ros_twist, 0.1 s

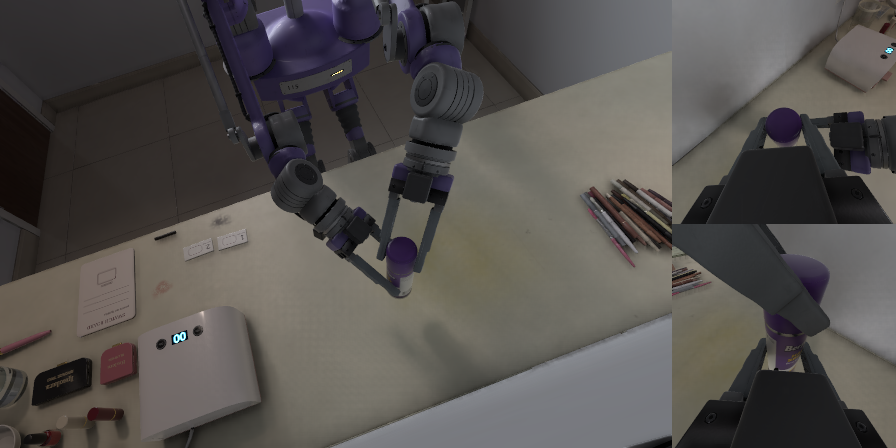R 748 -45 866, 71 50 -51, 58 -82 1, 47. L 749 -49 952, 53 -48 -70, -67 -75 1, 47. Camera 946 -150 1451, -50 5 -86, 31 94 -13

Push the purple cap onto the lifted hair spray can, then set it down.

right_twist: {linear: {x: 0.000, y: 0.000, z: 0.000}, angular: {x: 0.00, y: 0.00, z: 0.00}}
right_gripper: {position: 0.037}
left_twist: {linear: {x: 0.002, y: 0.000, z: 0.048}, angular: {x: 0.00, y: 0.00, z: 0.00}}
left_gripper: {position: 0.034}
